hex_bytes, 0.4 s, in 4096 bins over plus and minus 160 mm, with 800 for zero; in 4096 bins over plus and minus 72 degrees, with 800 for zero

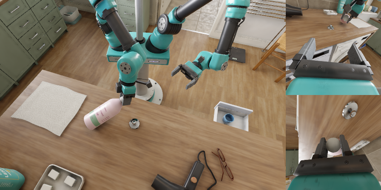R -86 633 358, -18 93 -33, 35 -25 -90, 36. L 192 628 473, -78 11 -62, -62 -1 78, 94. Camera 913, 0 86 52, 100 0 0

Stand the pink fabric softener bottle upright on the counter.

6E88946677CA8F7978FCB800800800800800800000
